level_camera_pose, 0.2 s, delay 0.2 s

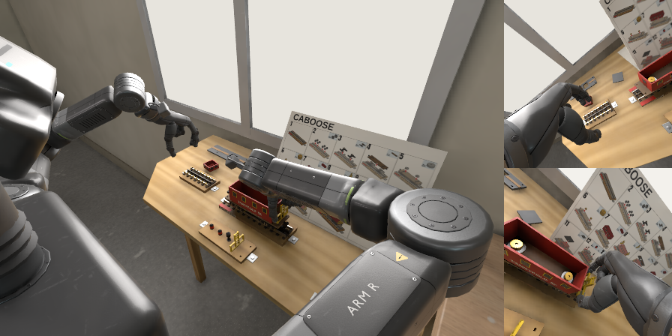R 65 497 517, 1 100 0, 65 0 76, 31, tips 15 14 124, 15 77 125, 7 44 64, -10 42 57, -22 41 52. L -222 389 690, 0 100 0, -63 0 -77, 61, tips 15 -9 124, 24 -85 125, 7 -85 125, -10 -40 66, -22 -39 60. Base. Camera 586, -2 56 82, 100 3 0
R516624379501600500565500576031t500500500i500500500m500500500r500500500l500500500 L444597422500600500437500423061t500500500i500500500m500500500r500500500l500500500 B500500500

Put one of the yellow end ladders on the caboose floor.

R516626379501600500565500576016t500507499i500493499 Ll500501499
